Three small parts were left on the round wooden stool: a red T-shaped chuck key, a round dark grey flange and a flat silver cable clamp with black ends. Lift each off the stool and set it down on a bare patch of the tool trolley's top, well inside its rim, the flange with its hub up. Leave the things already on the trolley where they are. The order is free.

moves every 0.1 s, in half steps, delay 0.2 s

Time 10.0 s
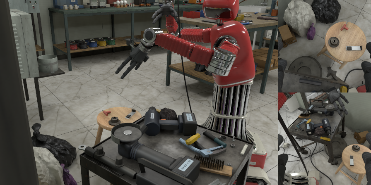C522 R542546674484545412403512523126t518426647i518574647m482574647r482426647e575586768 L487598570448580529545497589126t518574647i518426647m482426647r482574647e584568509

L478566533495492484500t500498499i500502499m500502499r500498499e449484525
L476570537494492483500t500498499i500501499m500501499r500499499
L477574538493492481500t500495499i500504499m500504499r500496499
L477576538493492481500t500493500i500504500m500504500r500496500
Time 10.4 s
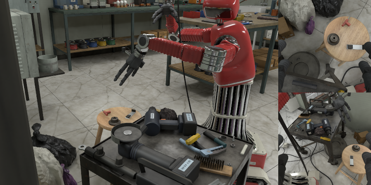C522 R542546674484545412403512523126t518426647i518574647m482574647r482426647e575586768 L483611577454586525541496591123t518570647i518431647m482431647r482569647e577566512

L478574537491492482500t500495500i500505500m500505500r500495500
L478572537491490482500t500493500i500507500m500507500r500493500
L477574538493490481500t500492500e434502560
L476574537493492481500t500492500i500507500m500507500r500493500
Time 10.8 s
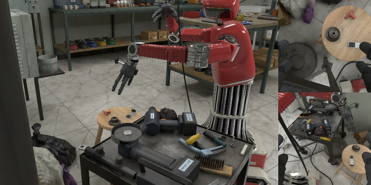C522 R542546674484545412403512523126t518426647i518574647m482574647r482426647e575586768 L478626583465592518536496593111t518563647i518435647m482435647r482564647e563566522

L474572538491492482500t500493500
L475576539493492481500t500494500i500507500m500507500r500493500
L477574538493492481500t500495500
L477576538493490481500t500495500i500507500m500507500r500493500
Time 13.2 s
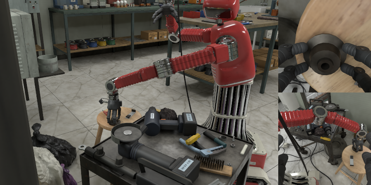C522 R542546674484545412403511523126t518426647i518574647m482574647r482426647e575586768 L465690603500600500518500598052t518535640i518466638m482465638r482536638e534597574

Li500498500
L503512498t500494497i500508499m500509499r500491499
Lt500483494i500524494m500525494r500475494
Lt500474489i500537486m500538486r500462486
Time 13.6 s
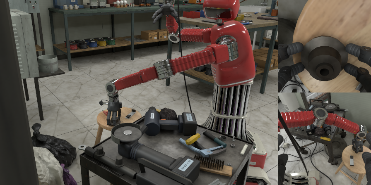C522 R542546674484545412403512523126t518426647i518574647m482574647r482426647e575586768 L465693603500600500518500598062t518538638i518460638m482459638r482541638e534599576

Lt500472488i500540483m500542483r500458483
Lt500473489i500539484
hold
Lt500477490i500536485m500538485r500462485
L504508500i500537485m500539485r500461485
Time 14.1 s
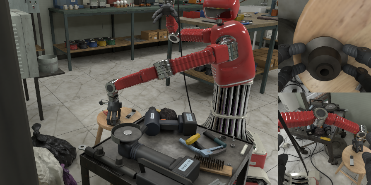C522 R542546674484545412403511523126t518426647i518574647m482574647r482426647e575586768 L465693603499600500518500598052t519533636i518465637m482462637r482537637e534599576

L504502500
L504492500
L504482500
L502470499
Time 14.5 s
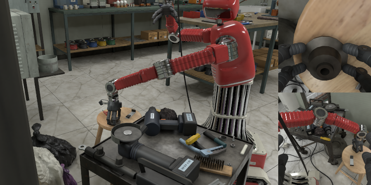C522 R542547674484545412403512523126t518426647i518574647m482574647r482426647e575586768 L465692603500600500518500598052t520533636i518465637m482463637r482537637e534599576

L499462498t498476490m500538483r500460483e496472490
L503474501
hold
L503494501
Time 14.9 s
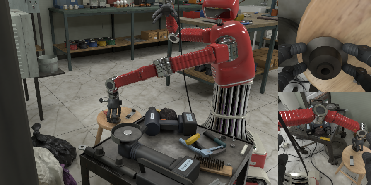C522 R542546674484545412403512523126t518426647i518574647m482574647r482426647e575586768 L465688603500600500518500598051t520533637i518466638m482463638r482538638e534595573

hold
L501490497
L500480493
L499464484500502500500
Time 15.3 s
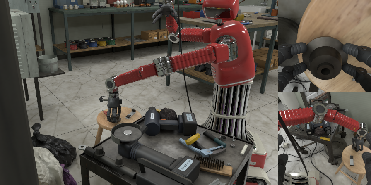C522 R542546674484545412403512523126t518426647i518574647m482574647r482426647e575586768 L465687603500600500518500598052t519534637i518466638m482463638r482538638e534594573

L497450462500510500500
L493448436500518500500
L491450414500526500500
L492452401500532500500
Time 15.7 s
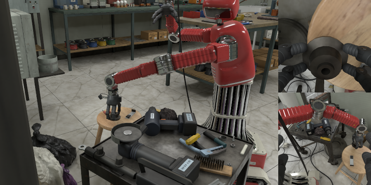C522 R542546674484545412403512523126t518426647i518574647m482574647r482426647e575586768 L464680597500600500523500597052t519534637i518466638m482463638r482538638e534590568

L493454395500536500500
L494454393500536500500
L501454393500536500500
L511454397500536500500
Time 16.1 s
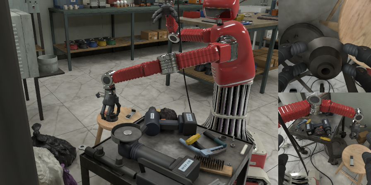C522 R542546674484545412403512523126t518426647i518574647m482574647r482426647e575586768 L462671576500600500545500589052t519534637i518466638m482463638r482538638e537585557

L520454396500538500500t499475488
L528454398500536500500
L537454401500536500500
L545454403500536500500e550470433
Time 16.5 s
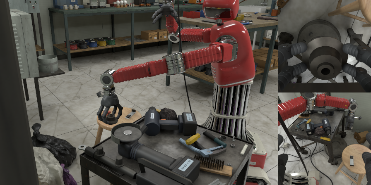C522 R542546674484545412403512523126t518426647i518574647m482574647r482426647e575586768 L465662554500600500567500574052t518534637i518466638m482463638r482538638e543582545

L555456407499538498500
L560458411499536498500
L564466410500536500500
L564478410500534500500
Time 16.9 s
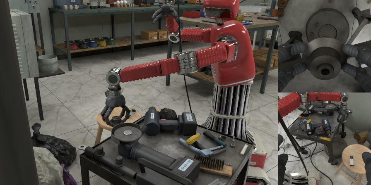C522 R542546674484545412403512523126t518426647i518574647m482574647r482426647e575586768 L475654533500600500585500553052t518534637i518466638m482463638r482538638e553576530

L554508428500524500500
L540534447500512500500
L523546469
L510540486
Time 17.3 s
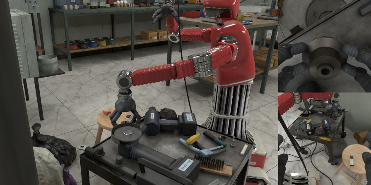C522 R542546674484545412403512523126t518426647i518574647m482574647r482426647e575586768 L487653516500600500594500534052t518534637i518466638m482463638r482538638e567575518

L502528499
L501518502
L501506502
hold
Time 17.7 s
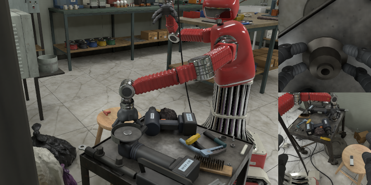C522 R542546674484545412403512523126t518426647i518574647m482574647r482426647e575586768 L489662514500600500594500534052t518534637i518466638m482463638r482538638e568578517

hold
L502498499t501480492i499528490m499531489r499468489
Lt500493498i500510498m500511498r500488498
Lt500500501i500500501m500500501r500500501
L502492499t499501501i500499501m500499501r500501501
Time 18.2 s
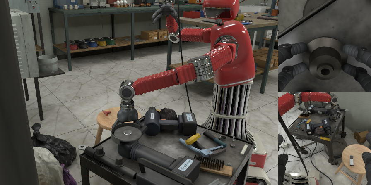C522 R542546674484545412403512523126t518426647i518574647m482574647r482426647e575586768 L489662514500600500594500534052t518534637i518466638m482463638r482538638e567579518

L502488499i500499502m500499502r500502502
Lt500501502i500498503m500498503r500502503
L501494502t500504506i500496505m500497505r500503505
Lt500506506i500495504m500497504
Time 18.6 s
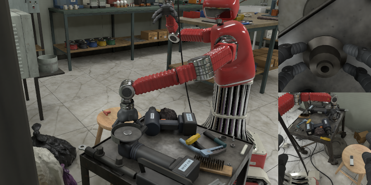C522 R542546674484545412403512523126t518426647i518574647m482574647r482426647e575586768 L489661514500600500594500534054t518535638i518465640m482462639r482539639e568578518

L500496500t500506504i500496503m500498503
Li500497501m500499501
hold
L502494499t501501500
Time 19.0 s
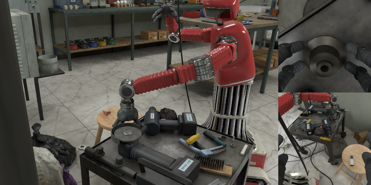C522 R542546674484545412403512523126t518426647i518574647m482574647r482426647e575586768 L489661514500600500594500534063t518540644i518460644m482458644r482542644e568578518

L502476499i500499500
L501454502
L497428511
L493416526
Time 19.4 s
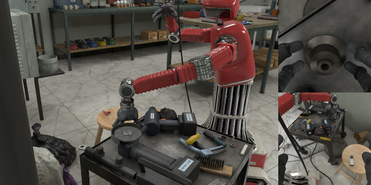C522 R542546674484545412403512523126t518426647i518574647m482574647r482426647e575586768 L489660514500600500594500534067t518542645i518459645m482458645r482542644e568578517

L483428556507500503500e493476504
L474454583512498504500e484482512
L470488595515498505500e476494518
L468512600516498507500t500498498i500501498m500501498r500498498
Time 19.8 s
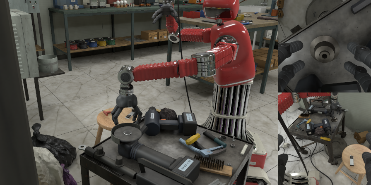C522 R542546674484545412403512523126t518426647i518574647m482574647r482426647e575586768 L487645520499600502594501534068t519542645i518458645m482458645r482542644e569573517

L469524602517496508500t500498500i500503500m500503500r500496500
L468528603519496507500t500491499i500512498m500513498r500487498
L471528596519496507500t500497495i500502496m500502496r500498496
L468530600517496508500t500497493i500502493m500502493r500499493
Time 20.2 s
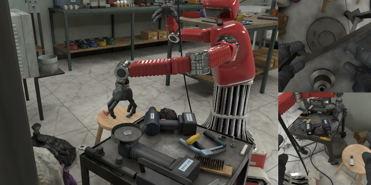C522 R542546674484545412403512523126t518426647i518574647m482574647r482426647e575586768 L480646541494599513593501536066t519541644i518459644m482459644r482540643e563574521

L471528596517498508500t500500493i500498493m500498493r500502493
L471528601517498508500t500499495i500501493m500501493r500499493e466516533
L471528596517496508500t500499497i500503494m500503494r500497494e467516535
L468528600517496508500e465522538
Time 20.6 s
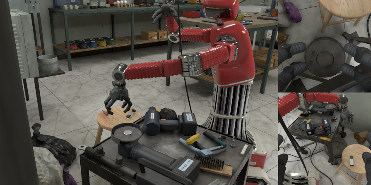C522 R542546674484545412403512523126t518426647i518574647m482574647r482426647e575586768 L473652563489596525592501538056t519536638i518464638m482464638r482536637e557578527

L469530597517496508500t500499498e468528539
L469530597517498508500t500497498i500501500m500501500r500499500e470530542
L470526599517498508500t500497502i500506498m500506498r500494499e470530547
L468528600517496508500t500501501i500499500m500499500r500501500e471534551
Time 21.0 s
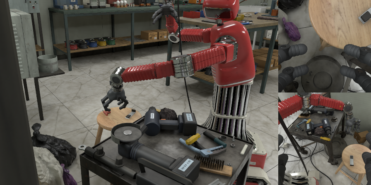C522 R542547674484545412403512523126t518426647i518574647m482574647r482426647e575586768 L466659584483592536591501541052t519535634i518467632m482467632r482533632e549582535

L469530597517496508500t500500499i500500499m500500499r500501500e472536553
L469530602518496510500t500500497i500497501m500497501e473540559
L469528597518496510500e477542562
L470528599517496508500
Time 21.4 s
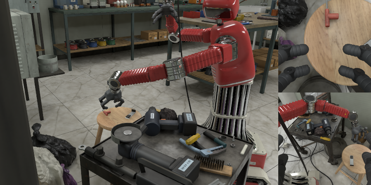C522 R542546674484545412403512523126t518426647i518574647m482574647r482426647e575586768 L460665603478587545590500543048t519534635i518469631m482470631r482530631e543589546

L472530595514498508500
L473526588511498507500
L477518569508498505500
L486512549504498502500
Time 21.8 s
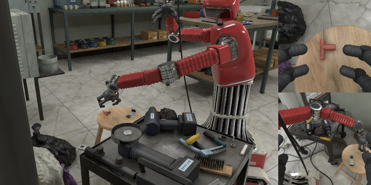C522 R542547674484545412403512523126t518426647i518574647m482574647r482426647e575586768 L452673627472578556589500545049t519533632i518467632m482468632r482532632e538598560

L493504523
hold
hold
hold
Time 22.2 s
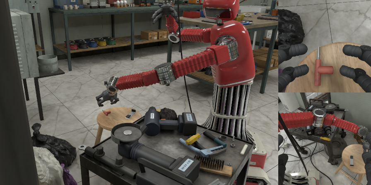C522 R542546674484545412403512523126t518426647i518574647m482574647r482426647e575586768 L449676638471576558589500546049t519533632i518467632m482468632r482532632e536603572

L502512499
L502528499
L503546501
L502552499501498502500
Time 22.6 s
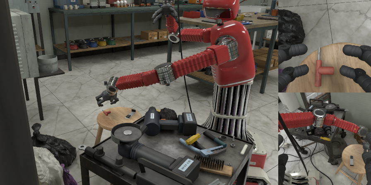C522 R542546674484545412403512523126t518426647i518574647m482574647r482426647e575586768 L448676638470576558589500546049t519533632i518467632m482468632r482532632e536603572

L502546499
L500532500
L501522502
L503516501500500500500
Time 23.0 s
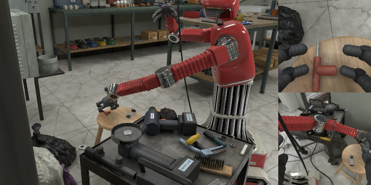C522 R542546674484545412403512523126t518426647i518574647m482574647r482426647e575586768 L448688638469575558589500546049t519533632i518467632m482468632r482532632e538610579

hold
hold
Lr500501501
Lt500496498i500503498m500503499r500497499
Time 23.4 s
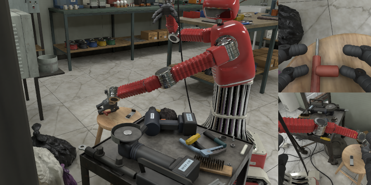C522 R542546674484545412403512523126t518426647i518574647m482574647r482426647e575586768 L448691638469575558589500546049t519533632i518467632m482468632r482532632e538612583

Lt500493498i500506498m500507499r500493499
Lt500490499i500510499m500510499r500490499
Li500511500m500512500r500489500
L502500499t500495500i500505500m500499500r500501500
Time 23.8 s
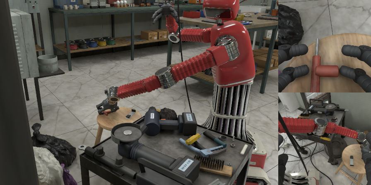C522 R542546674484545412403512523126t518426647i518574647m482574647r482426647e575586768 L448691638469575558589500546044t519530631i518470631m482469631r482531631e538612583

Li500505500m500499500r500501500
Lr500501499
Lt500499500
Lt500498500
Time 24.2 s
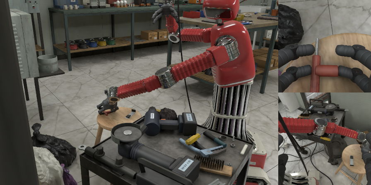C522 R542546674484545412403512523126t518426647i518574647m482574647r482426647e575586768 L448691638469575558589500546028t519522631i518478631m482473631r482528631e538612583

Lt499500500
Lt500498498i500508497m500508498r500492498
Lt500492495i500517491m500518493r500482493
Lt500485491i500525483m500527485r500473485
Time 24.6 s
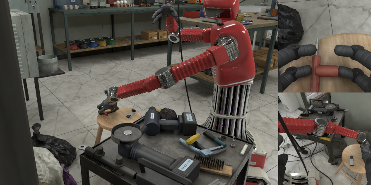C522 R542546674484545412403512523126t518426647i518574647m482574647r482426647e575586768 L448691638469575558589500546024t519521631i518481631m482472630r482528630e538613583

Lt500486492i500521485m500528484r500472484
Lt500494497i500509495m500525486r500475487
Lt500499501i500502501m500521490r500478490
Lt500503502i500497504m500516494r500484494
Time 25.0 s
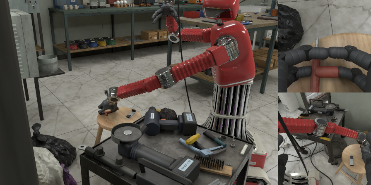C522 R542546674484545412403512523126t518426647i518574647m482574647r482426647e575586768 L448691638469575558589500546000t518511624i518498621m482475629r482526629e538613584

Lt500508505i500483508m500507501r500492501
Li500483508m500508502r500491502
Lm500510501r500489501
L503496501i500494502m500511499r500488499
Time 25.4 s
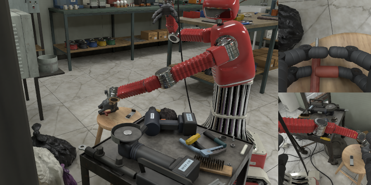C522 R542546674484545412403512523126t518426647i518574647m482574647r482426647e575586768 L448691638469575558589500546000t518512626i518497624m482474629r482526629e538613583

L501490502m500513499r500486498
L501476502m500514497r500485496
L501458502m500515495r500484495
L502456499m500517493r500484493
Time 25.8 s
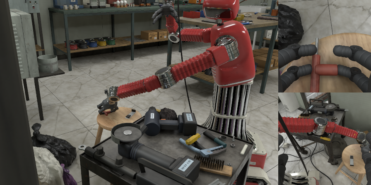C522 R542546674484545412403512523126t518426647i518574647m482574647r482426647e575586768 L448691638470576558589500546022t518519630i518481631m482474633r482526633e538612582

L502474499m500518492r500483493
Lm500519491r500482492
Lm500520490r500481491
Lm500521489r500480490
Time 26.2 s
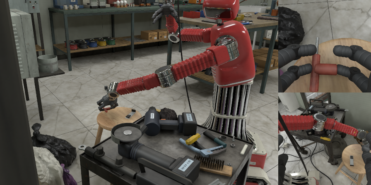C522 R542546674484545412403512523126t518426647i518574647m482574647r482426647e575586768 L448684638469575558589500546022t518519630i518481631m482474635r482525634e537608576

Lm500522488r500479489
Lm500523487r500478488
L500484500m500524486
L502464499m500524486r500477487
L505444482m500525485r500476486
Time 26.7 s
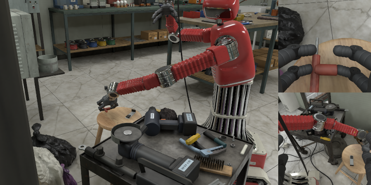C522 R542546674484545412403512523126t518426647i518574647m482574647r482426647e575586768 L448684638470575558589500546022t518519630i518481631m482474633r482525633e537608576

L515430455500496500500m500526485r500475486e503448418
L523428431500490500500m500527484r500474485e513438397
L531436414500484500500m500527483r500473485e525438390
L535448405500480500500m500528482r500472484
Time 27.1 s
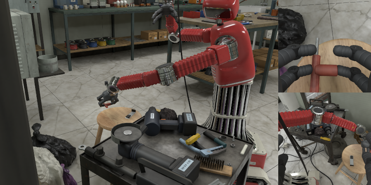C522 R542546674484545412403512523126t518426647i518574647m482574647r482426647e575586768 L450673632468575557588500548022t518519630i518481631m482475632r482525632e537601566

L535458402502476499500m500529482
L534460401502476499500m500530481r500471483
L535462402500476500500r500470482
L536464399499476498500m500531480r500469481
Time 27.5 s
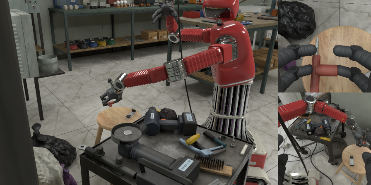C522 R542546674484545412403512523126t518426647i518574647m482574647r482426647e575586768 L457663612459575552579500562022t518519630i518481631m482475632r482526632e545589543

L537462401500476500500
L539462400500476500500m500532479r500468480e564466436
L542462401500476500500r500467479
L544462404501476497500
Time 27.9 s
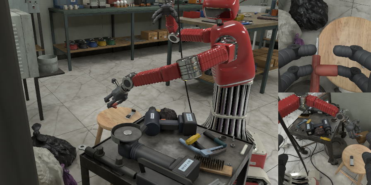C522 R542546674484545412403512523126t518426647i518574647m482574647r482426647e575586768 L463656593451575545568501573022t518519630i518481631m482475632r482525632e557581527

L546466405501476497500
L548464406500476500500
L552462406498474501500
L553464412500476500500
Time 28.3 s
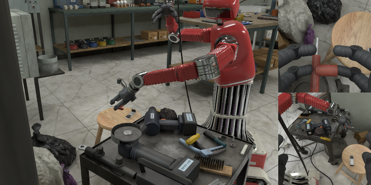C522 R542547674484545412403512523126t518426647i518574647m482574647r482426647e575586768 L473648569444575534551500586022t518519630i518481631m482475632r482525632e572576514

L554464409500476500500
L555464411500476500500
L561464412499474498500
L562466414500474500500e592514485
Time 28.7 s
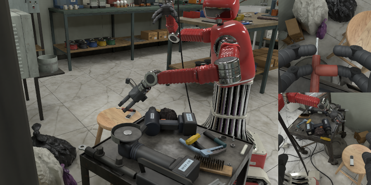C522 R542546674484545412403512523126t518426647i518574647m482574647r482426647e575586768 L484641550438575523535500594022t518519630i518481631m482475632r482525632e592577506

L563466413500474500500e593518491
L566466416500476500500e590518493
L568464420500476500500e587516500
L569466419500476500500e581516506
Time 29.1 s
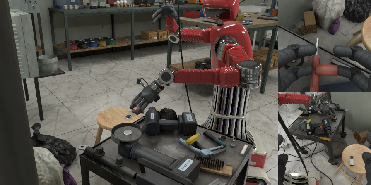C522 R542546674484545412403512523126t518426647i518574647m482574647r482426647e574586768 L497634531435575511517500599022t518519630i518481631m482475632r482525632e612579502

L569468419499476498500e576516509
L568466420499476498500
L569464419500474500500
L569472419500474500500
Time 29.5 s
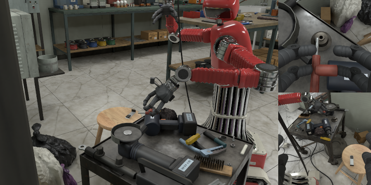C522 R542547674484545412403512523126t518426647i518574647m482574647r482426647e575586768 L512628513434575499499500600022t518519630i518481631m482475632r482525632e630583502

L569482419500476500500e561510518
L565508424500476500500e552514519
L557542433500476500500e547512518
L540576451500478500500e532512513
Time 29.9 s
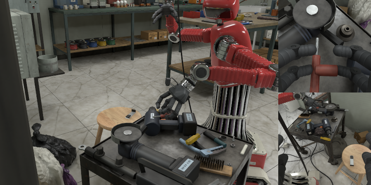C522 R542546674484545412403512523126t518426647i518574647m482574647r482426647e575586768 L526623496435575487481500598022t518519630i518481631m482475632r482525632e645584506

L523594473500484500500e511518507
L511604491500490500500e499522503
L503606498e490526499
Re498502501 L502590499e488524500
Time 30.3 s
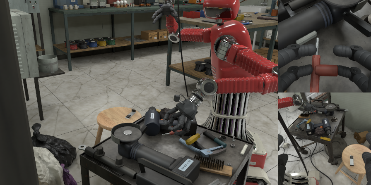C522 R542546674484545412403512523126t518426647i518574647m482574647r482426647e575586768 L534640487438575479467500595022t518519630i518481631m482475632r482525632e652587509

L501568502e488520500
L501544502e491516501
L500526500
L502512499
